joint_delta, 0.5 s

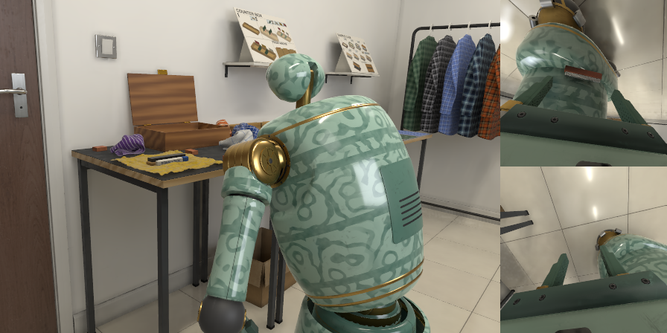R joints 10 83 -59 141 33 -68 7, 233 -320 466, 0 1 -100, -100 -1 0, 60. L joints 10 31 -39 101 77 -90 -82, 215 134 340, -46 -41 -79, 66 -75 0, 110. Torso joints 39. Base. Camera -356 868 1094, 64 -73 -22, -75 -67 4

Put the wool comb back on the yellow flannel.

L497482493471477521480499 B500500500
